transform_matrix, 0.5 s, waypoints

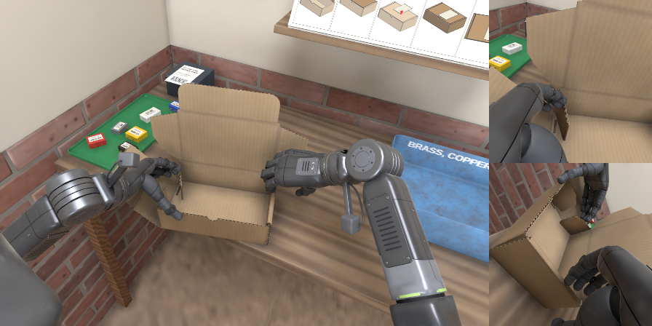R 629 -87 84, 41 21 -89, -23 97 13, 44, tips 15 17 125, 21 75 125, 4 76 125, -13 77 122, -28 79 109. L 539 124 77, 39 -60 -70, -85 -52 -4, 96, tips 15 19 120, 18 -109 121, 7 -109 122, -12 -113 119, -28 -110 98. Base. Camera 124 -168 614, 69 24 -68, 37 -93 4
right matrix: -0.882 -0.225 0.414 0.629 -0.146 0.966 0.213 -0.087 -0.448 0.127 -0.885 0.084; gripper: 0.044; thumb: 0.015 0.017 0.125; index: 0.021 0.075 0.125; middle: 0.004 0.076 0.125; ring: -0.013 0.077 0.122; little: -0.028 0.079 0.109
left matrix: 0.339 -0.855 0.393 0.539 -0.614 -0.518 -0.596 0.124 0.712 -0.039 -0.701 0.077; gripper: 0.096; thumb: 0.015 0.019 0.120; index: 0.018 -0.109 0.121; middle: 0.007 -0.109 0.122; ring: -0.012 -0.113 0.119; little: -0.028 -0.110 0.098
base: 0.000 0.000 0.000

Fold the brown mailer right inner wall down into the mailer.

right matrix: -0.885 -0.225 0.407 0.624 -0.160 0.969 0.188 -0.068 -0.437 0.101 -0.894 0.088; index: 0.024 0.077 0.126
left matrix: 0.336 -0.857 0.390 0.539 -0.609 -0.514 -0.604 0.113 0.719 -0.035 -0.695 0.133; thumb: 0.015 0.021 0.118; index: 0.021 -0.114 0.119; middle: 0.005 -0.112 0.122; ring: -0.012 -0.114 0.117
